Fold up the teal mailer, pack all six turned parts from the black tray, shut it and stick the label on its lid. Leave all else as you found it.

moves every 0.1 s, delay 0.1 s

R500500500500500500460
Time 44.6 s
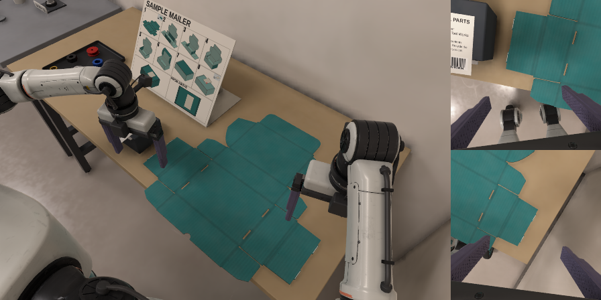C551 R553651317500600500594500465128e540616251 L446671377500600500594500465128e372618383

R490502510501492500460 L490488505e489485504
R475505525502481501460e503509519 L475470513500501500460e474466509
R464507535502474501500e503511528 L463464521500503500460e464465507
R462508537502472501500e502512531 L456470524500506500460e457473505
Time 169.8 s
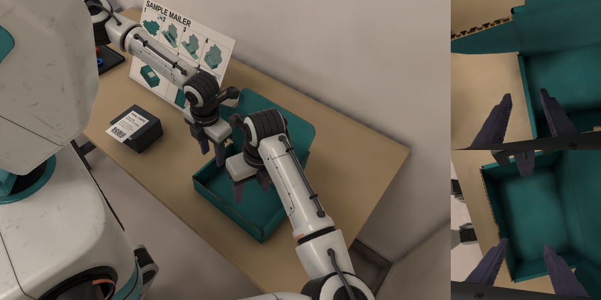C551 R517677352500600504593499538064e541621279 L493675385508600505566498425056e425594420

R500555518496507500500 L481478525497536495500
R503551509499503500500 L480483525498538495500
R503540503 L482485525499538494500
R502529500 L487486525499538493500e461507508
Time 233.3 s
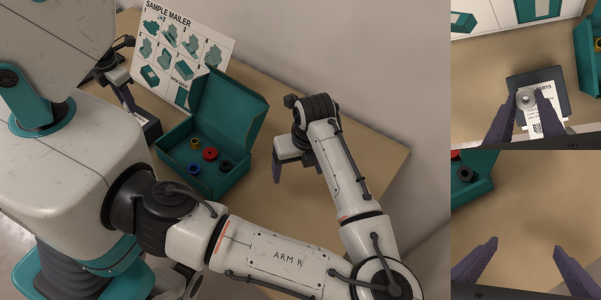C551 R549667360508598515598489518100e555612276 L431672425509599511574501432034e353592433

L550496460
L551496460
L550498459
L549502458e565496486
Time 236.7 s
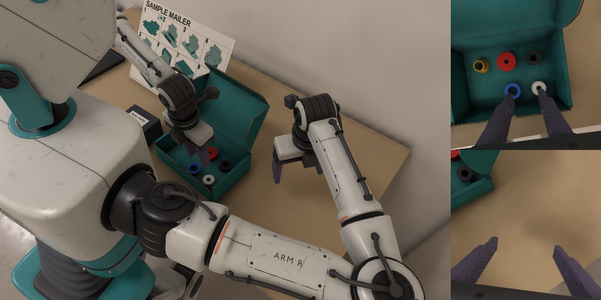C551 R549667360508598516598489518100e555612276 L480674383510599510574499432044e415588425

L453491543e441492525
L453492543500500501508e439494519
L454495544e437499515
L454498545501500501500
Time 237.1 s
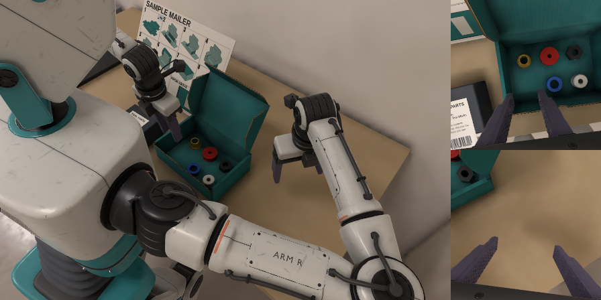C551 R549667360508598516598489518100e555612276 L460669401511599510573499432045e387586434

L454500545
L454502545501499501500
L454502545501499500500
L455502544e441511488
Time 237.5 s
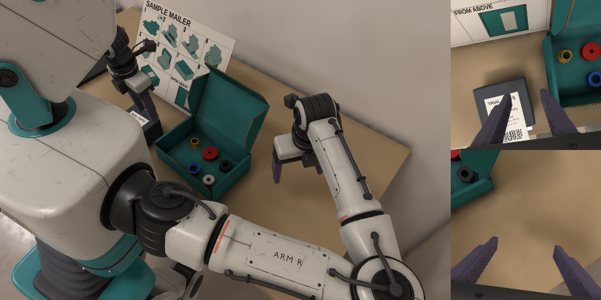C551 R549667360508598516598489518100e554612276 L440669421511599511574499432052e358591434

L455502544e446511484
L456501545502500500500e451513481
L455502545
L455502545
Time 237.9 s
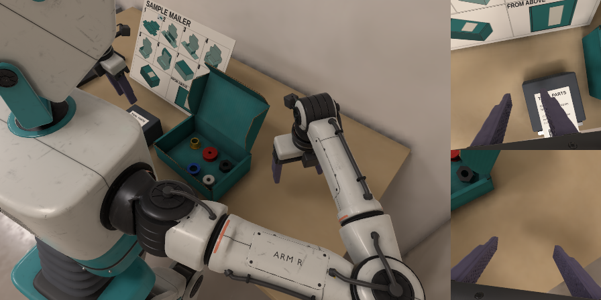C551 R549667360508598516598489518100e554611276 L420670441512599512573499432052e335597426

L455502545
L456501545502500500500
L456501545
L455501545
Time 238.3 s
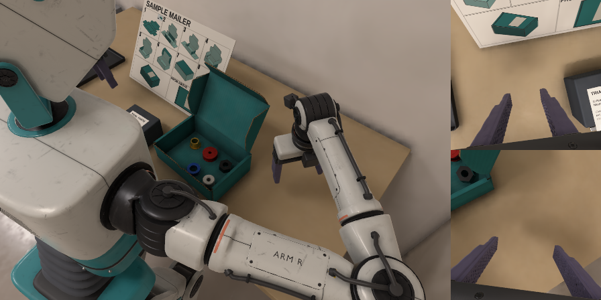C551 R549667360508598516598489518100e555611276 L400670460513598513573499432052e323603418

L456501545501499500500
L456501545e494502494
L456501545502500500500e499500499
L456501545502500500500e502497501
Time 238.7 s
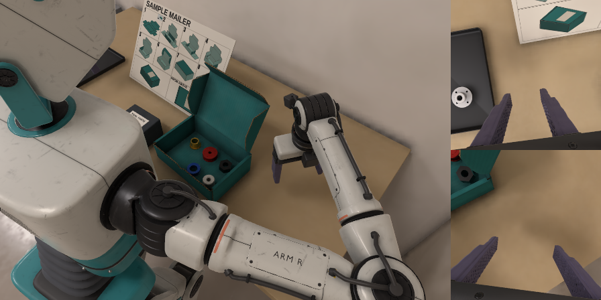C551 R549667360508598516598489518100e555611276 L380671480514598513574499432052e321605415

L457506544
L459511544502500500500
L462525539
L467532533
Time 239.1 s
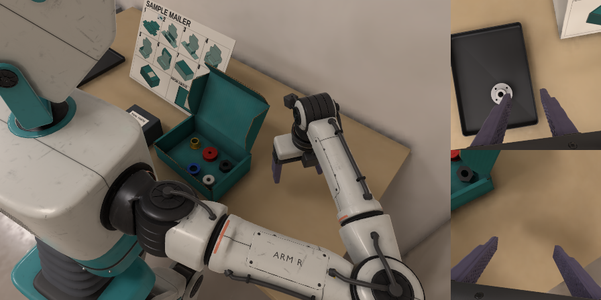C551 R549667360508598516598489518100e555612276 L361675499515598514573499432052e325605420

L481523520
L495508508
hold
hold
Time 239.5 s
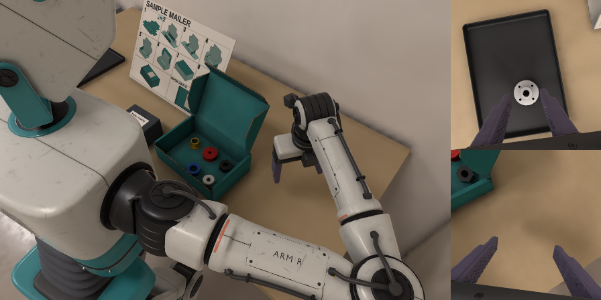C551 R549667360508598516598489518100e555612276 L354683505514598515574499432052e329607423

hold
hold
L500514500
L500527500
